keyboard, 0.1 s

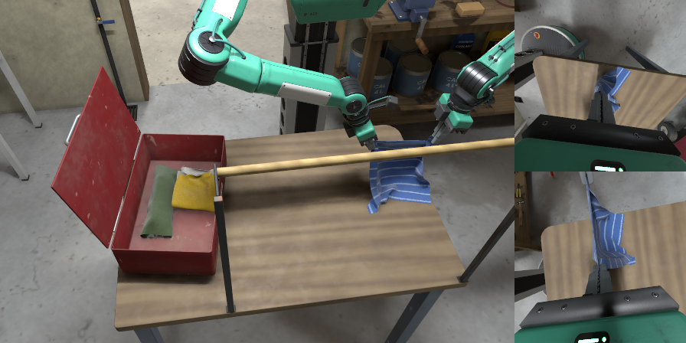R 315 920 866, 43 90 6, 14 0 -99, 2. L 505 922 889, -21 98 -3, 11 -1 -99, 2. Base. Camera 1091, 0 77 64, 100 0 0

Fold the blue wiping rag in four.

R> a2 f6 w9 L> a1 f6 w9
